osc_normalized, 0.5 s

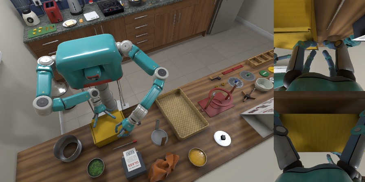R 400 2 920, 62 12 -78, 41 79 44, 126, tips 0 -105 99, 105 0 99, 0 102 102, -102 0 102. L 541 93 965, 15 -70 -70, 61 62 -49, 30, tips 0 21 123, 18 0 122, 0 -22 123, -22 0 123. Base. Camera 923 169 1870, -60 10 -80, 25 97 -6

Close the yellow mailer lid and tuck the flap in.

[-0.008, 0.002, -0.027, 0.001, -0.026, 0.003, -1.00, 0.000, 0.000, 0.000, 0.000, 0.000, 0.000, 0.000, 0.000, 0.000, 0.000, 0.000, 0.000, 0.000, 0.000, 0.000, 0.000, 0.000, 0.000, 0.53, 0.000, 0.000, 0.000, 0.017, 0.000, 0.007, 0.000, 0.000, 0.000, 0.000, 0.000, 0.000, 0.000, 0.000, 0.000]
